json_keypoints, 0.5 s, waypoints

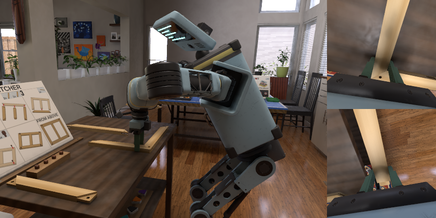R 399 -290 904, 1 0 -100, -14 -99 0, 37. L 383 257 838, 2 0 -100, -13 -99 -1, 37. Base. Camera 192 1168 1201, 10 -97 -21, -99 -11 3
{"right": {"points": [398.3, -289.5, 1023.6, 403.3, -261.7, 903.6, 395.4, -318.3, 903.8]}, "left": {"points": [380.9, 256.9, 957.5, 379.2, 228.8, 837.4, 386.6, 285.7, 837.7]}, "base": [0.0, 0.0, 0.000]}

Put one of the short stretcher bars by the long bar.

{"right": {"points": [398.0, -289.2, 1024.0, 400.7, -279.7, 904.0, 397.9, -300.0, 904.1]}, "left": {"points": [379.6, 256.7, 956.5, 377.0, 222.1, 836.3, 386.1, 291.8, 836.7]}}
